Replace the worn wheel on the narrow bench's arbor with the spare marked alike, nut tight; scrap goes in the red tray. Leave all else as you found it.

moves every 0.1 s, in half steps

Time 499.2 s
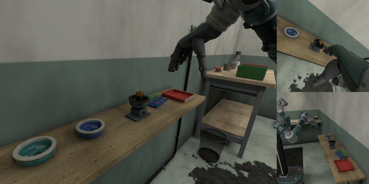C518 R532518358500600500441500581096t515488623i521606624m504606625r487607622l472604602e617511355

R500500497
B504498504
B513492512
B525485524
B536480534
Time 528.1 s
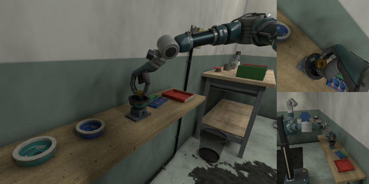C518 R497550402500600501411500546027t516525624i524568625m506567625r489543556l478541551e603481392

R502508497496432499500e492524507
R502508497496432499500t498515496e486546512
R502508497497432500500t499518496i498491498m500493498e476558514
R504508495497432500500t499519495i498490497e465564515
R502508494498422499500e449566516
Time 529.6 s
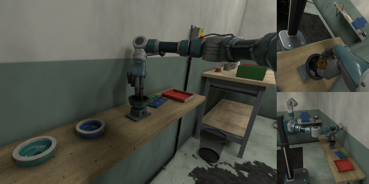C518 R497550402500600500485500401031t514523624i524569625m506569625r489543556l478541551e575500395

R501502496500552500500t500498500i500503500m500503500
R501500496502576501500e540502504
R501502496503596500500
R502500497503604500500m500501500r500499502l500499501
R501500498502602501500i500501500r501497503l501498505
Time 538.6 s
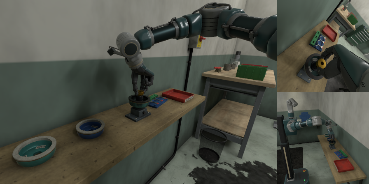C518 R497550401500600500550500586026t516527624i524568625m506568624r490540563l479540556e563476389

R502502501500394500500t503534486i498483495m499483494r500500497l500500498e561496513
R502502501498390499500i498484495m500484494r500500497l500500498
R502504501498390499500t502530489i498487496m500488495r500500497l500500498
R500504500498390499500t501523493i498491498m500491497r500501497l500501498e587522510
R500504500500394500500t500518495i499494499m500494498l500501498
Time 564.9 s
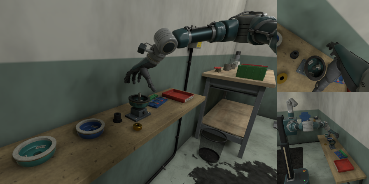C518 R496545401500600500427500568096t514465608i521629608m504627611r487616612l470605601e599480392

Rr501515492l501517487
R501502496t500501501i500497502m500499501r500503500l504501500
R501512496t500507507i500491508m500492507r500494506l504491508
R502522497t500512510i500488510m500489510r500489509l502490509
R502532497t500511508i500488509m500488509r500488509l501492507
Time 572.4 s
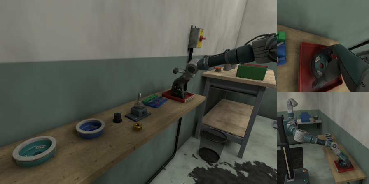C518 R561574476500600500471500596096t515484621i521609622m504610623r487610620l473605601e621497388

Rl499504498
hold
Rl499502498
Rl500499500
hold
R501498493
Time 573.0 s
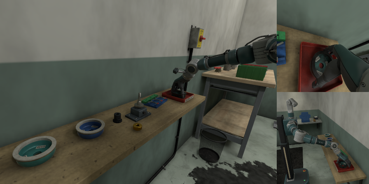C518 R561574476500600500471500596096t515484621i521609623m504610623r487610620l472607600e621498388

R499496494
hold
R501498493
hold
hold
R502480494
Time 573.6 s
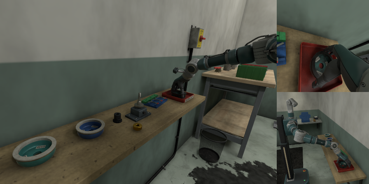C518 R561573476500600500471500596096t515484621i521609623m504610623r487610620l472607600e621498388

R502460494
R501440493
R501426493
R496410492
R490402484t500498499i500502499m500502499r500502499l500502499
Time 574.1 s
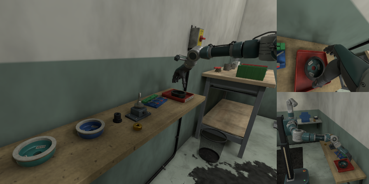C518 R560553475500600500471500596096t515484621i521609623m504610623r487611619l472607600e625496386

R470412466t500495497i500505497m500505497r500504498l500504498e473472512
R453430447l500504498
R437458432
R428486423
R425500420
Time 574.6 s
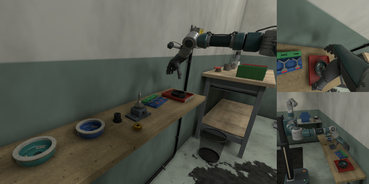C518 R545540460500600501471500596096t515480619i521614620m504615620r487614618l472611598e625492386

R424500419
R424500419e447478522
R425500420500502500500e437476524
R425498420e432480525
R425500420e425478524
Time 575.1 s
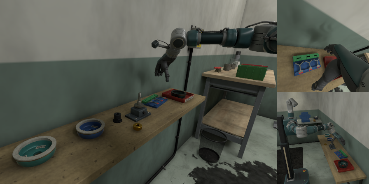C518 R524540438500600500471500596096t515480619i521614620m504615620r487614618l472611598e617488389

R425500420e421476522
R425498420e418476519
R424498419
R423500421502500501500
R424500422
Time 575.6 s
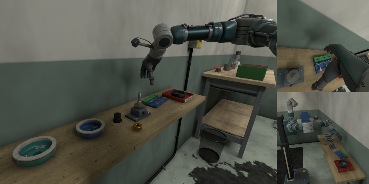C518 R503541417500600501471499596096t515480619i521614620m504615620r487614618l472611598e599482393

R425500420e401482506
R424498419e393482500
R425498420e394488495
R425500420e393494490
R425500420e393498484
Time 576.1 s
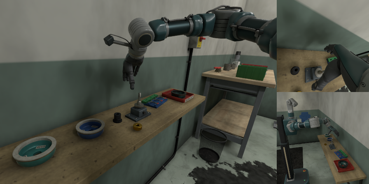C518 R483541396500600500471500596096t515480619i521614620m504615620r487614618l472611598e575477392

R425500420e393500477
R424500419e394500470
R425500420
R425500420
R425500420
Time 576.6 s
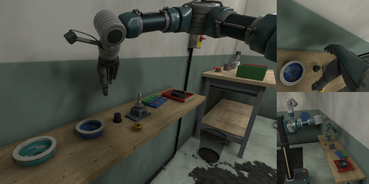C518 R462541374501600500471501596096t515480619i521614620m504615620r487614618l472611598e549475384

R425500420502498501500e404514447
R425500420e408514439
R425500420e410518434
R427500419e413524429
R427500419
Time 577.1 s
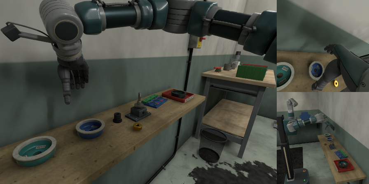C518 R441540353501600500471500596096t515480619i521614620m504615620r487614618l472611598e526477367

R427502419e421554422
R427506422e425576420
R433526427e432586415
R444550435e445582415
R465572457e461586436
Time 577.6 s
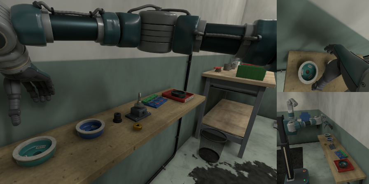C518 R422547334501600500471500596096t515480619i521614620m504615620r487614618l472611598e509492347

R485582478
R499572492
R504548498
R506522499
hold
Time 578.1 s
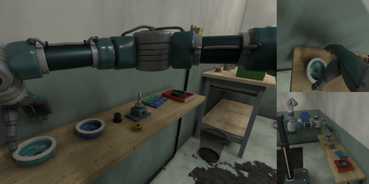C518 R421561332500600500471500596096t515480619i521614620m504615620r487614618l472611598e507503342

hold
R514518496
R521536493
R521546493e501546496
R517546495e503558492
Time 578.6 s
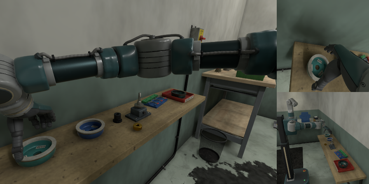C518 R424568331500600500471500596096t515480619i521614620m504615620r487614618l472611598e508508344

R511544496e503550487
R507536498t500504502i500496502m500497502r500496502l500492505e496530482
R505524497t500509505i500491505m500492505r500491504l500488507e494516482
R504510498t500512505i500488505m500488504r500488504l500488507
Rt500511504i500487504m500487503r500489502l500491504
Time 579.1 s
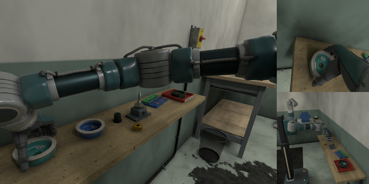C518 R424575331500600500471500596096t515488623i521605624m504605625r487604622l472596606e508515344

R504502498t500505501i500501500m500489501r500489500l500495502
Rt500498499m500488500r500488500
Rt500505501i499490502m500499500r500497500l500503499
Rt500523504i499477504m500498500r501500500
Rt501544503i499475503m500494500
